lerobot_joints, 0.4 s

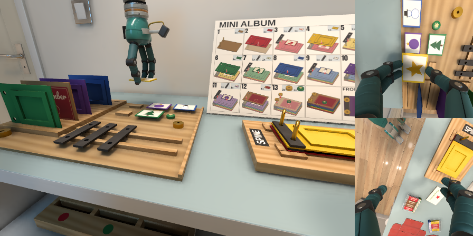R joints 103 73 -62 116 105 -98 28, 422 -194 1031, 0 0 -100, 75 66 0, 114, tips 0 -66 145, 12 65 147, -12 65 147. L joints 92 77 -65 82 95 -92 42, 553 376 963, 2 -1 -100, -96 -27 -2, 46, tips 0 32 145, 12 -31 146, -12 -31 147. Torso joints 441. Base. Head 30 21. Camera 185 47 1019, 81 47 -36, 50 -87 0
{"right_j1.pos": 103.1, "right_j2.pos": 72.7, "right_j3.pos": -61.8, "right_j4.pos": 116.2, "right_j5.pos": 105.4, "right_j6.pos": -97.9, "right_j7.pos": 27.9, "right_grip.pos": 90, "right_thumb_x.pos": 0.0, "right_thumb_y.pos": -66.0, "right_thumb_z.pos": 145.5, "right_index_x.pos": 11.5, "right_index_y.pos": 64.8, "right_index_z.pos": 146.7, "right_middle_x.pos": -11.5, "right_middle_y.pos": 64.7, "right_middle_z.pos": 146.7, "left_j1.pos": 91.5, "left_j2.pos": 76.5, "left_j3.pos": -65.1, "left_j4.pos": 81.6, "left_j5.pos": 95.0, "left_j6.pos": -91.6, "left_j7.pos": 42.3, "left_grip.pos": 36, "left_thumb_x.pos": 0.0, "left_thumb_y.pos": 32.0, "left_thumb_z.pos": 145.1, "left_index_x.pos": 11.5, "left_index_y.pos": -30.5, "left_index_z.pos": 146.4, "left_middle_x.pos": -11.5, "left_middle_y.pos": -31.0, "left_middle_z.pos": 146.6, "t1.pos": 441.3, "forward.pos": 0.0, "left.pos": 0.0, "turn_left.pos": 0.0, "pan.pos": 30.0, "tilt.pos": 20.9}

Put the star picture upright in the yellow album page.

{"right_j1.pos": 103.2, "right_j2.pos": 72.8, "right_j3.pos": -61.7, "right_j4.pos": 116.3, "right_j5.pos": 105.5, "right_j6.pos": -98.0, "right_j7.pos": 27.9, "right_grip.pos": 90, "right_thumb_x.pos": 0.0, "right_thumb_y.pos": -65.9, "right_thumb_z.pos": 145.5, "right_index_x.pos": 11.5, "right_index_y.pos": 65.6, "right_index_z.pos": 146.6, "right_middle_x.pos": -11.5, "right_middle_y.pos": 65.0, "right_middle_z.pos": 146.6, "left_j1.pos": 95.6, "left_j2.pos": 69.6, "left_j3.pos": -65.3, "left_j4.pos": 88.5, "left_j5.pos": 94.9, "left_j6.pos": -93.5, "left_j7.pos": 56.6, "left_grip.pos": 24, "left_thumb_x.pos": 0.0, "left_thumb_y.pos": 23.8, "left_thumb_z.pos": 143.7, "left_index_x.pos": 11.5, "left_index_y.pos": -23.7, "left_index_z.pos": 145.3, "left_middle_x.pos": -11.5, "left_middle_y.pos": -25.2, "left_middle_z.pos": 145.4, "t1.pos": 440.5, "forward.pos": 0.0, "left.pos": 0.2, "turn_left.pos": 0.0, "pan.pos": 30.0, "tilt.pos": 20.9}
